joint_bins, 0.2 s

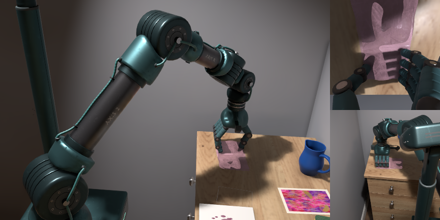R joints -41 40 89 -1 52 -141, 485 413 869, -2 0 -100, -100 -5 2, 60, tips 0 -40 145, 35 38 147, 12 38 147, -12 38 146, -35 38 146. Camera 343 -604 1532, -8 88 -47, 100 10 1

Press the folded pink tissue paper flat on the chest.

128 127 127 128 130 128 122 128 128 128 128 128 128 128 128 128 128 128 128 128 128 128
